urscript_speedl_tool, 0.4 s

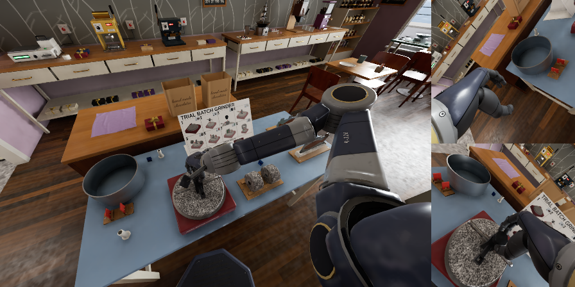R -73 489 288, -5 100 -2, -66 -2 76, 30, tips 16 23 124, 24 68 125, 6 68 125, -10 43 56, -22 42 51. L -658 407 125, 1 100 -2, -4 -2 -100, 52, tips 15 -14 125, 24 -80 125, 6 -80 125, -10 -40 66, -22 -39 60. Base. Camera 692, 0 73 68, 100 0 0

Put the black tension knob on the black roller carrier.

speedl(in_tool([-0.004, 0.000, 0.000, 0.01, 0.00, 1.98]), a=5) # right
rq_move(213) # right
set_thumb([0.000, 0.000, 0.000]) # right
set_index([0.000, 0.000, 0.000]) # right
set_middle([0.000, 0.000, 0.000]) # right
set_ring([0.000, 0.000, 0.000]) # right
set_little([0.000, 0.000, 0.000]) # right
speedl(in_tool([-0.001, 0.000, 0.000, 0.00, 0.00, 0.00]), a=5) # left
rq_move(118) # left
set_thumb([0.000, 0.000, 0.000]) # left
set_index([0.000, 0.000, 0.000]) # left
set_middle([0.000, 0.000, 0.000]) # left
set_ring([0.000, 0.000, 0.000]) # left
set_little([0.000, 0.000, 0.000]) # left
set_base([0.000, 0.000, 0.000])
